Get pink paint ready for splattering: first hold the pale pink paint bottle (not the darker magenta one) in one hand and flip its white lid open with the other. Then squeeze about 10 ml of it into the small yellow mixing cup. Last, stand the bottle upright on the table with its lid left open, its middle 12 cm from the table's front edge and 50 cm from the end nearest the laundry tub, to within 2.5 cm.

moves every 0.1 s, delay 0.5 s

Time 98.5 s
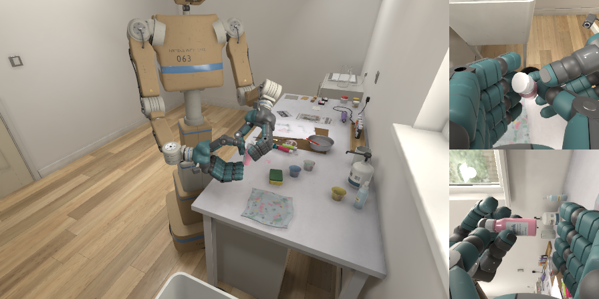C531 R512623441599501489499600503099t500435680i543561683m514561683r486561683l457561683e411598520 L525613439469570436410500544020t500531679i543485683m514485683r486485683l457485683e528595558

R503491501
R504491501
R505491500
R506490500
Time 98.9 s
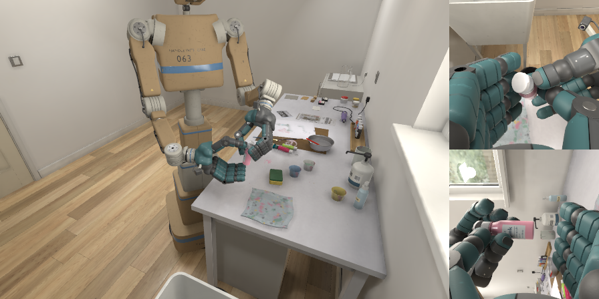C531 R514623440599501489499600503099t500436680i543561683m514561683r486561683l457561683e413597519 L525613439469570436410500544020t500531679i543485683m514485683r486485683l457485683e528595558

R508490499
R510492499
R510494499500500501500t500500501
R509496500
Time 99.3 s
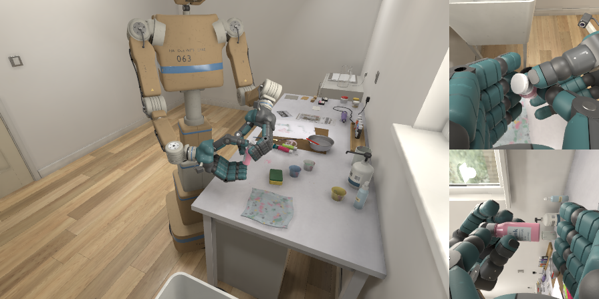C531 R516621440599501489499600503098t500437680i543561683m514561683r486561683l457561683e413596519 L525613439469570436410500544020t500530679i543485683m514485683r486485683l457485683e528595558

R508498501
R508499502
R507497502 Lm500514494
R505496502t500500499
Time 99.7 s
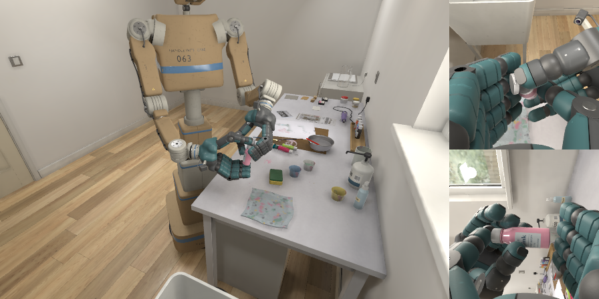C531 R519618439599501489499600503098t500436680i543561683m514561683r486561683l457561683e415595518 L525613439469570436410500544020t500531679i543485683m514485683r486485683l457485683e528595558

R497493502
R489491503
R480490504
R473490505
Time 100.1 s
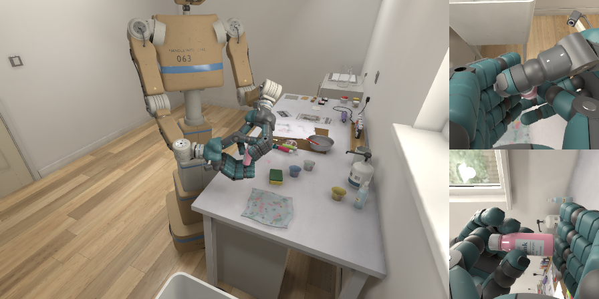C531 R524618439599502489499600503099t500436681i543561683m514561683r486561683l457561683e418594516 L525613439469570436410500544020t500531679i543485683m514485683r486485683l457485683e528595558

R466492508
R464494510
R476496508
hold
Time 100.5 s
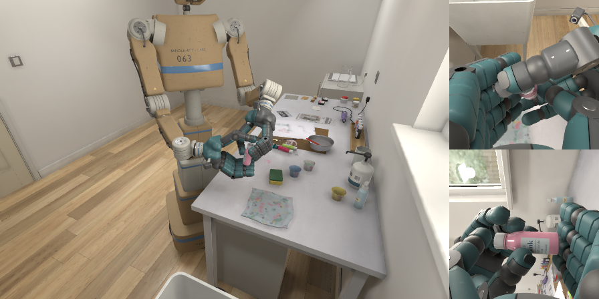C531 R522616439599502489498600503098t500436680i543561683m514561683r486561683l457561683e418595518 L525613439469570436410500544020t500531680i543485683m514485683r486485683l457485683e528595558

hold
hold
hold
hold
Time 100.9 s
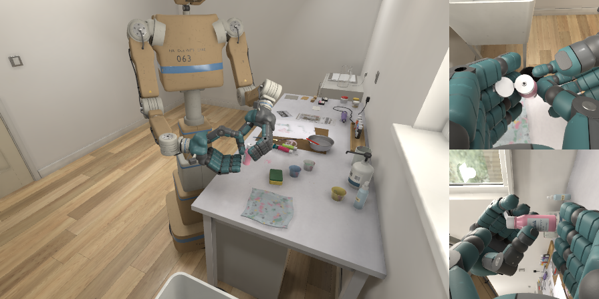C531 R508613442599503489498600503099t500436680i543561683m514561683r486561683l457561683e408600524 L525613439469570436410500544020t500531680i543485683m514485683r486485683l457485683e528595558

hold
R499498502 Lt500482496m500514493
hold
hold
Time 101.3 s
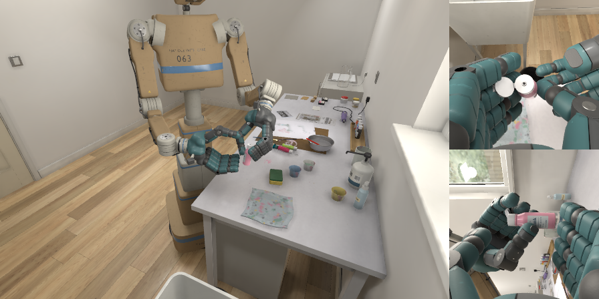C531 R508613442599502489498600503099t500436680i543561683m514561683r486561683l457561683e407600524 L525613439469570436410500544020t500531680i543485683m514485683r486485683l457485683e528595558

hold
R499499501 L500499501
R499503502e501503495 L500503501e502503496
R499509502e501510495 L499510501e501510496
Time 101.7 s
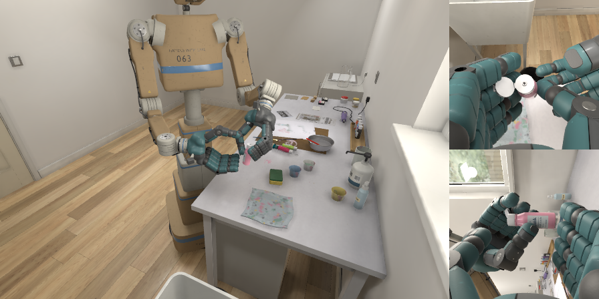C531 R507613442599502489499600503099t500436680i543561683m514561683r486561683l457561683e407600525 L525613439469570436410500544020t500531680i543485683m514485683r486485683l457485683e528595558

R499516501e502516495 L499517502e501516496
R500520501e502518494 L499520501e501519497
R500525501e502518494 L500525501e501520497
R499522501e502518494 L499522501e501519497
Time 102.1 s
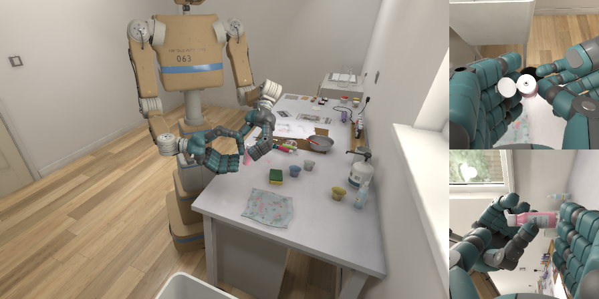C531 R507614442599502489499600503099t500436680i543561683m514561683r486561683l457561683e407600525 L525613439469570436410500544020t500532681i543486683m514486683r486486683l457486683e528595558

R499519501e501518495 L499519502e501518497
R499518502e501518495 L499517502e501518496
R499519502e502518495 L500519501e502518496
R500519501e502518495 L500519501e502518496
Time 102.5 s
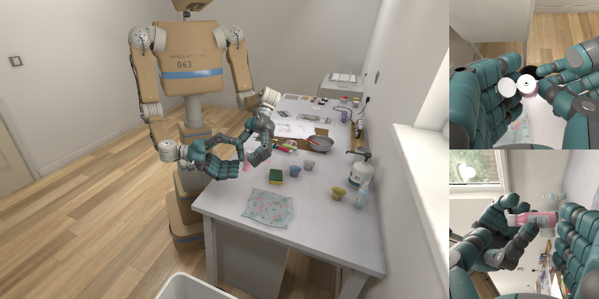C531 R507622442599502489498600503099t500436680i543561683m514561683r486561683l457561683e407607524 L525622439469570436410500544020t500532681i543486683m514486683r486486683l457486683e528602558

R500518501e502518495 L500517501t500481494r500509497e502518496
R499517501e501518495 L499517501e501518496
R499517502e501518495 L499518501e501518496
R499518502e501518495 L499518501e501518496
